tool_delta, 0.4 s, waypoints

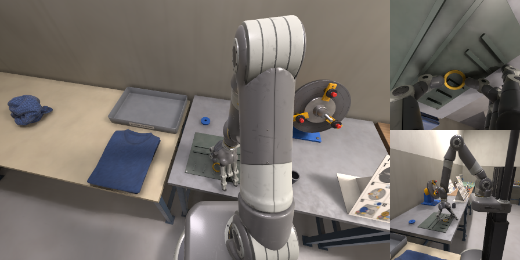R 114 817 370, -16 98 -10, 45 -2 -89, 42, tips 0 -34 159, 30 109 169, 0 31 160, -30 106 172. Base. Head 0 54. Camera 1694, 0 81 59, 100 0 0

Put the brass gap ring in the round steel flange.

R520505459501500501485t500506497i500492505m500492497r500503498 B500500500
